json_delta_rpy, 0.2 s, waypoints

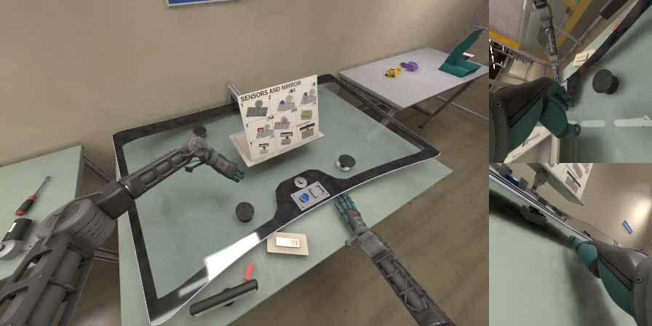R 561 -464 821, 40 2 -92, 92 2 40, 28, tips 55 104 74, 27 140 101, 4 153 102, -18 145 97. L 623 88 1040, 37 -21 -90, 50 87 0, 39, tips 15 -20 124, 22 -74 125, 4 -74 125, -13 -75 122. Base. Camera 234 6 1654, 60 5 -80, 8 -100 0

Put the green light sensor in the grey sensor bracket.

{"right": {"position": {"x": 23.3, "y": 1.3, "z": -0.9}, "rotation": {"roll": 0.0, "pitch": -0.7, "yaw": 0.0}, "thumb": {"thumb_x": 0.7, "thumb_y": -0.6, "thumb_z": 0.0}, "index": {"index_x": -0.2, "index_y": 2.6, "index_z": -3.3}, "ring": {"ring_x": -0.2, "ring_y": -0.5, "ring_z": 0.5}}, "left": {"position": {"x": -0.2, "y": 0.0, "z": 0.0}, "thumb": {"thumb_x": -0.1, "thumb_y": -0.1, "thumb_z": 0.0}, "index": {"index_x": -0.1, "index_y": -0.7, "index_z": 0.1}, "middle": {"middle_x": 0.1, "middle_y": -0.6, "middle_z": 0.1}, "ring": {"ring_x": 0.0, "ring_y": -0.6, "ring_z": 0.1}}, "base": {"forward": -0.1, "left": 0.1, "turn_left": 0.0}}
